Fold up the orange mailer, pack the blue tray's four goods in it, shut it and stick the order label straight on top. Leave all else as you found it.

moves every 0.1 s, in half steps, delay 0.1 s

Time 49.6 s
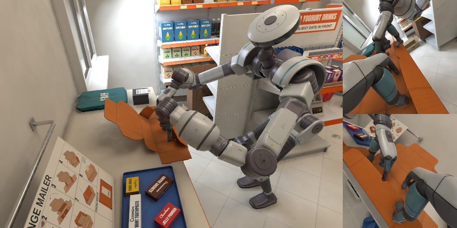C531 R484668522489599491421486440028t525525632i524593635m509555593e541667642 L489674483500600500527500404051t521491653i521393655m509446593e583659406

Lt499500500
Li502499500
Rt498500501 Lt499501499
hold
Rt498499501
hold
Lt499500501
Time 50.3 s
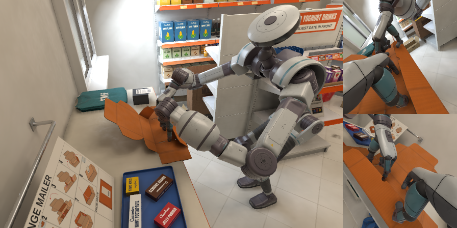C531 R484667522488599491421485440029t524525633i524593635m509555593e541667642 L489674483500600500527500404052t521491652i521392654m509446593e583660406

hold
Li502500501
Rt499499500
hold
Rt499499501
hold
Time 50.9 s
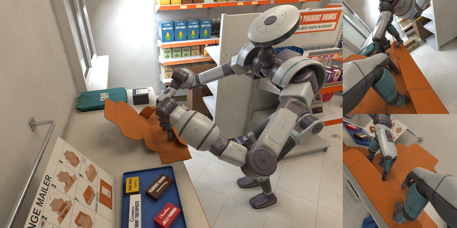C531 R484667522488599491421485440030t524524633i524593635m509555593e541667642 L489674483500600500527500404051t522491653i521393654m509446593e583660406

hold
R511498501t497496507i499503506 Li502500501
R529486504t494491514i498505510
R543484504500494500500t494488517i498509516e504490518 Lt499501500
R546490503500488500500t496493512i499508513
R546500503497484501500t498495506
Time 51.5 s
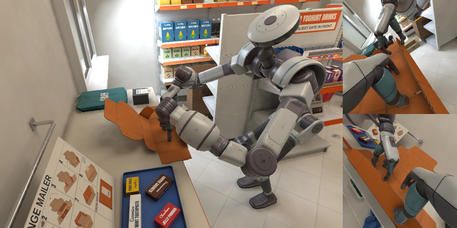C531 R491664523488599491423485438046t518512650i522602650m509555593e541666644 L489674483500600500527500404051t522491653i521393655m509446593e583660406

R546502508496486500500t500500501i500503502
R534488526496502491500t505500501 Lt498500501
R518466548497524483500t505499500
R510454559498536477500t503498500
R512454560498536477500
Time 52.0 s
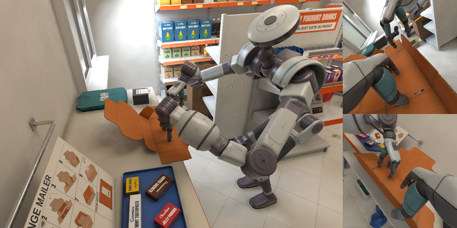C531 R501659529494599488420488442050t521510654i522607654m509555593e544664650 L489674483500600500527500404051t522491654i521393655m509446593e583659406

R514462561498534477500
R522474563497528480500 Lt498501499i501499500
R533494567494518486500e540482563
R544512568491510491500
R550522569490506493500
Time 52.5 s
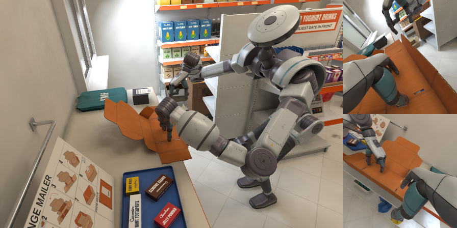C531 R508652545506598483408499462051t522509653i522607654m509555593e548659659 L489674483500600500527500404051t522491653i521393654m509446593e583659406

R549522563490504493500
R529514540494502495500
R509508514
hold
L499540497i502499501
